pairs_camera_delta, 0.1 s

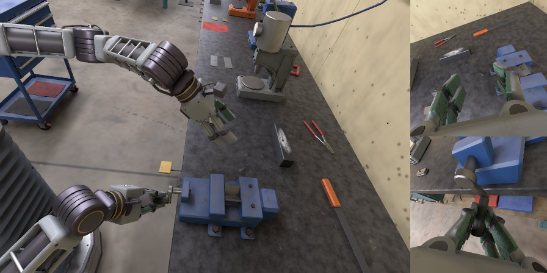R -144 180 626, 42 16 89, -12 99 -12, 16. L 55 -21 588, 60 55 58, -3 74 -67, 70. Camera 599, 13 -67 -73

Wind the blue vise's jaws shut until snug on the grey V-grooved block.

R: position x=+5 y=-49 z=+11 rotation rx=+0.2 ry=-0.1 rz=-0.6 grip=-4 | L: position x=-1 y=-1 z=+1 rotation rx=-0.1 ry=+0.0 rz=+0.0
